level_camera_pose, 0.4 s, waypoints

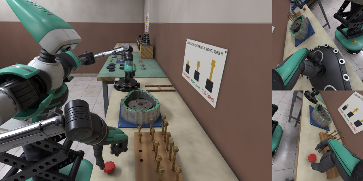R -78 375 380, 0 100 -1, 47 1 88, 46, tips 15 16 125, 24 77 126, 6 77 125, -10 40 66, -21 39 60. L -61 379 1117, -3 98 18, -13 -18 98, 0, tips 15 -39 124, 22 -51 125, 6 -53 124, -10 -40 61, -21 -40 55. Base. Camera 429, 0 38 92, 100 -1 0
R481594345500600499547501588046t500500500i500500500m500500500r500500500l500500500 L485595529497598518487482598000t500500500i500500500m500500500r500500500l500500500 B500500500

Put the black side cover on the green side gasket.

R481594345500600500548500587046r500500499 L485593529497598518487481597000t507458474i496520489m498519488r500499495l500499497
